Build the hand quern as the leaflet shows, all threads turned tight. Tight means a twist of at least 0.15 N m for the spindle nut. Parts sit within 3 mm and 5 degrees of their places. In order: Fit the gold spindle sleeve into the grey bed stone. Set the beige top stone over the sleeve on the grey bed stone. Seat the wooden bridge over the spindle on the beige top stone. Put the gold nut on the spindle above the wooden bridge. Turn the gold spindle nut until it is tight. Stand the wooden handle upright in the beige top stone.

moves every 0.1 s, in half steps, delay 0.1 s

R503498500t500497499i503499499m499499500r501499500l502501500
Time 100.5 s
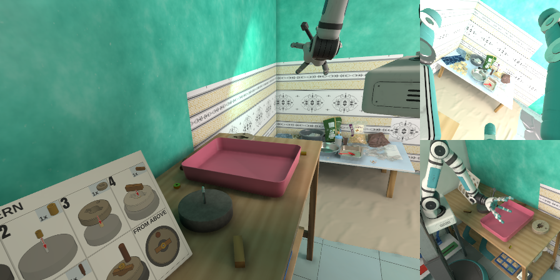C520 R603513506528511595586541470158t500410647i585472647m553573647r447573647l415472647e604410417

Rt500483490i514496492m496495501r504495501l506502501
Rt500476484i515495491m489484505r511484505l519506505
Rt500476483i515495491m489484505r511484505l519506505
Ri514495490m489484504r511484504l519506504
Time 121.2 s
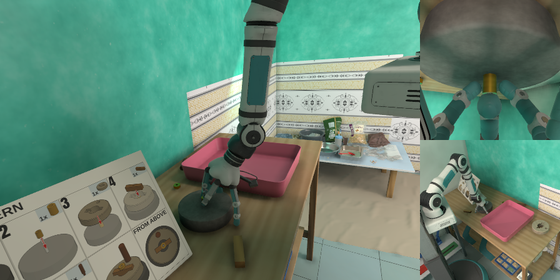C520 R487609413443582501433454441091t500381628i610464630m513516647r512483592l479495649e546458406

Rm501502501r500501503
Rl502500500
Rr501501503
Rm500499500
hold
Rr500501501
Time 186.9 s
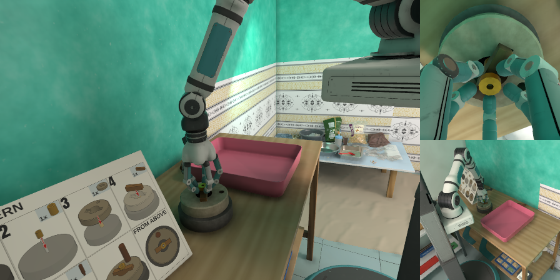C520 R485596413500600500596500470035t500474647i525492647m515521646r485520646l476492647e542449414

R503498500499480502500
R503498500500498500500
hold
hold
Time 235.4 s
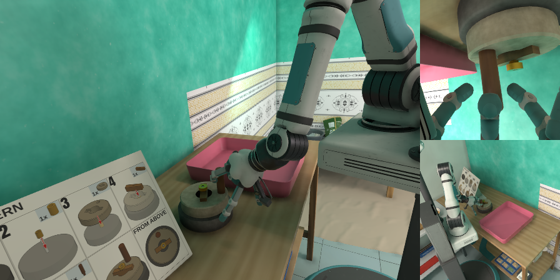C520 R504589408445562556429430508101t500376623i612464629m518525647r512483593l471490647e580459395

R541438463
R541438463
R537442465
R532450469
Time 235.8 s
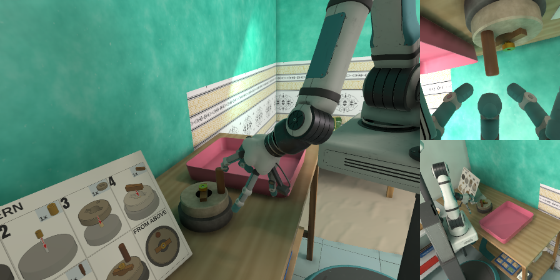C520 R513576400445562556429430508101t500376623i612464629m518525647r512483593l471490647e594452397

R525464478
R516476487
R506488495
hold
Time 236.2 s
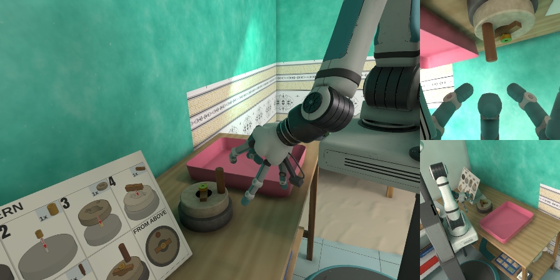C520 R517570396445562556429430508101t500376623i612464629m518525647r512483593l471490647e600450399

hold
hold
hold
hold
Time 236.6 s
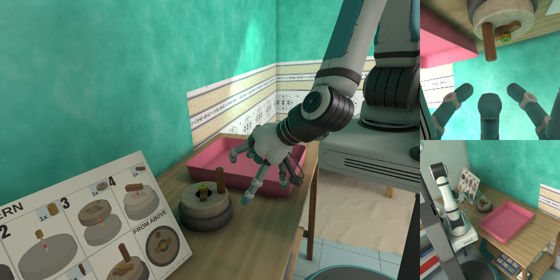C520 R516570396445562556429430508101t500376623i612464629m518525647r512483593l471490647e600450399

hold
hold
hold
hold
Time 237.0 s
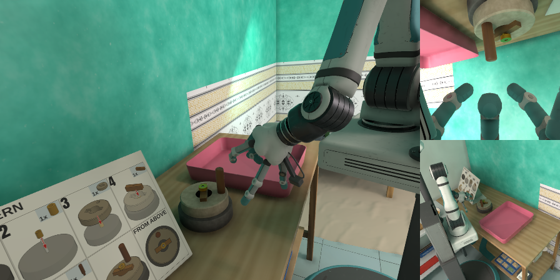C520 R516570396445562556429430508101t500376623i612464629m518525647r512483593l471490647e600450399

done
